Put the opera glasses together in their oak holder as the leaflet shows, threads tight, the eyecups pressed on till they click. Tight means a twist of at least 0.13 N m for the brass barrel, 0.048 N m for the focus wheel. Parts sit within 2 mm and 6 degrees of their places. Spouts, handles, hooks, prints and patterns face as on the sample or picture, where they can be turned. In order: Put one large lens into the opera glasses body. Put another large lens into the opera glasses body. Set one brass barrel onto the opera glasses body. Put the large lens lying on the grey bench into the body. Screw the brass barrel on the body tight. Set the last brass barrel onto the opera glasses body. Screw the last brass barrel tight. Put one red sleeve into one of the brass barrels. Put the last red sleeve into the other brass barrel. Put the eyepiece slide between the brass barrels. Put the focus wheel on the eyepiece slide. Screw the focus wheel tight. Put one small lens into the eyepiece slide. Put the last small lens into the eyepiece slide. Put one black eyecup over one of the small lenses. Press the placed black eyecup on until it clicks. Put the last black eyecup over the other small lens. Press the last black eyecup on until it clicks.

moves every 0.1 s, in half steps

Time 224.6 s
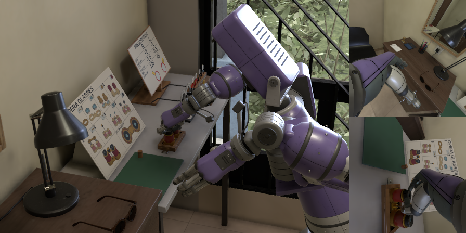C529 R490781728477583550409500458013t517527607i517565609m507545563r490543556e587720748 L507701541462567564574480565096t515512623i521394624m504394625r487393622e612696511

R501492502t500497500i500502500
R501486502500498500500t500497500i500503500
R501482502t499495500i499507500m500500502r500499502
R501482502497498499500t500497499i499505499m500499506r500499505
Rm500498507r500499506
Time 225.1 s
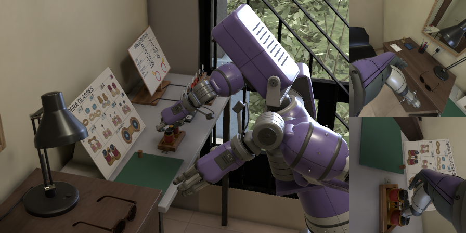C529 R491778728477583550409500458022t516521607i517572609m507544565r490542558e588719748 L507701541462567564574480565096t515512623i521394624m504394625r487393622e612696511

R501496502500498500500i500500499m500499507r500499506
Rt500501500m500500506r500499505
Rr500499504
Rt500503500i500497500
Rt501508500i501492500
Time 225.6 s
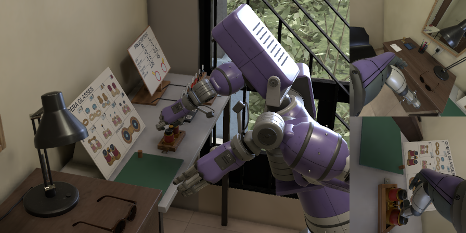C529 R491778729476583550410500457020t517522606i517571608m507543574r490540565e589719747 L507701541462567564574480565096t515512623i521394624m504394625r487393622e612696511

Rt501511500i502488500
Rt501509500i502489500
Rt500506500i500495500
Rt500504500i500497500
Rt500497500i500497499
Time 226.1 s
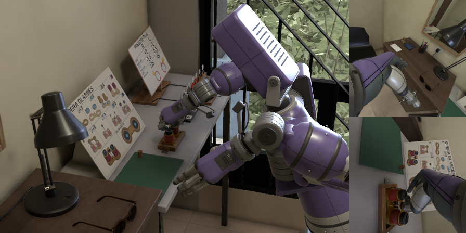C529 R491778729476583550410500457002t517535607i518559608m507544574r490540566e589719747 L507701541462567564574480565096t515512623i521394624m504394625r487393622e612696511

Rt501502497i502490496m500500498r500500498
Rt500501500i500499500m500500501r500500501
Rt500502500i500501501r500500501
R500502500t499501501i499505502
R499506498
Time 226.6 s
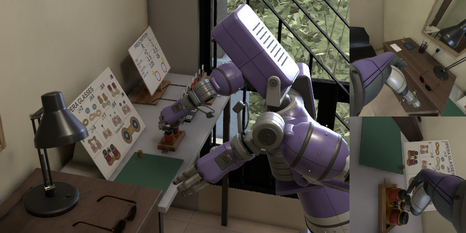C529 R491778729476583550410500457000t518536606i519556607m507544574r490540566e589719748 L507701541462567564574480565096t515512623i521394624m504394625r487393622e612696511

R499510498
R500510500
R500510500
R500510500
R502512499
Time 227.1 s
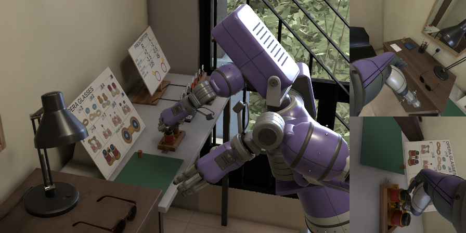C529 R490779728476583550410500457000t517536606i519557607m507544575r490540566e588720748 L508701541462567564574480565096t515512623i521394624m504394625r487393622e612696511

R503516501t501500501
R503520501
R503522501i500501502
R503526501t502499501i500502502
R501528502t502502499i500499500m500500499r500500499
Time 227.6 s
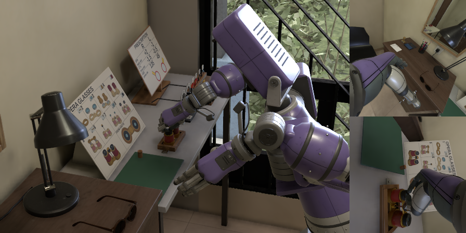C529 R490780728475583550410499457000t516536605i519557606m507544575r490540566e588720748 L508701541462567564574480564096t515512623i521394624m504394625r487393622e612696511

R503532503t502505498i500496499m500500497r500500497
R503536501t503509497i501494498
R505536502t502508497i501494499m500500497r500500497
R508536503m500500497r500500497
Rt501504499i500497502m500500497r500500497
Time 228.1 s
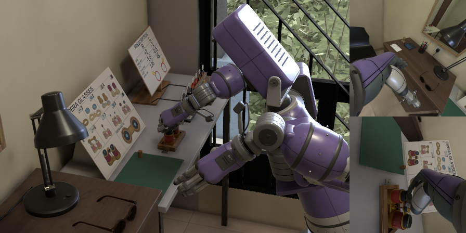C529 R489781728474583549410497457000t517542603i520554602m507544570r490540562e588720748 L508701541462567564574480564096t515512623i521394624m504394625r487393622e612696511

Rt501503499m500500497r500500497
R497502503500500500500t501502500i500498503m500500497r500500497
Rm500500497
R497504503m500500497r500501498
Ri500498501m500500497r500501498 L500500500
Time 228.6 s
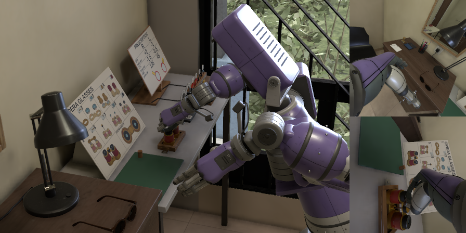C529 R489780728474583549410497457000t518541604i520553604m507544566r490541558e588720747 L507701541462567564574480564096t515512623i521394624m504394625r487393622e612696511

hold
Ri500498500m500501498r500501499
R501506502t500494502i499507504m499500507r500499507
R501498502t500489502i498515504
R504488498t499484502i497523504
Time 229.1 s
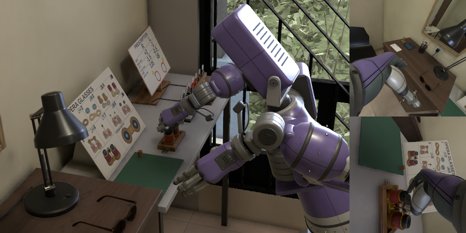C529 R489779728474583549410497457004t517534606i518561607m506544570r490540563e588720748 L508701541462567564574480564096t515512623i521394624m504394625r487393622e612696511

R511470486t499481501i496528501m500500502r500500504
R522452472501500497500t498485502i497518500m500500504
R535440457t499489501i499506500
R545434449503500497500t499495501i500498501
R545444449
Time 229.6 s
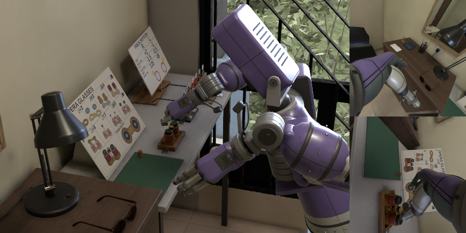C529 R497766719475583550410499457032t516515608i515581609m506544574r490540566e592718747 L507701541462567564574480565096t515512623i521394624m504394625r487393622e612696511

R536456455501500497500i500498500
R523478469
R512494483501500497500
R506504493
R501502497499500498500
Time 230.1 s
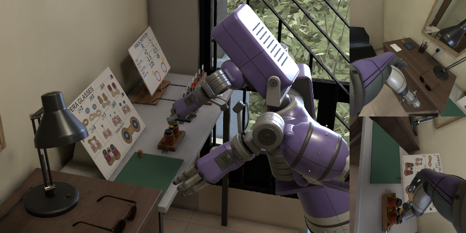C529 R502762713477583551410501457032t516515608i516579609m506544574r490540566e592717747 L507701541462567564574480565096t515512623i521394624m504394625r487393622e612696511

hold
R500500500
hold
hold
hold
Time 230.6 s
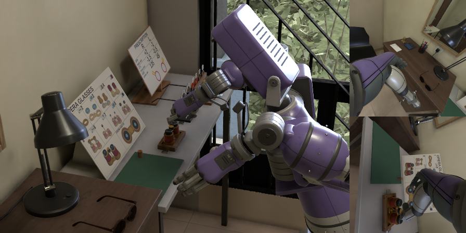C529 R502762713477583550410501457032t516515608i516579609m506544574r490540566e592717747 L507701541462567564574480565096t515512623i521394624m504394625r487393622e612696511

hold
hold
hold
hold
hold
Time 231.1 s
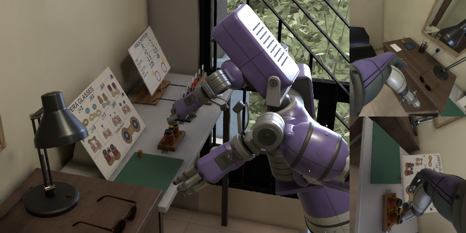C529 R502762713477583550410501457032t516515608i516579609m506544574r490540566e592717747 L507701541462567564574480565096t515512623i521394624m504394625r487393622e612696511

done
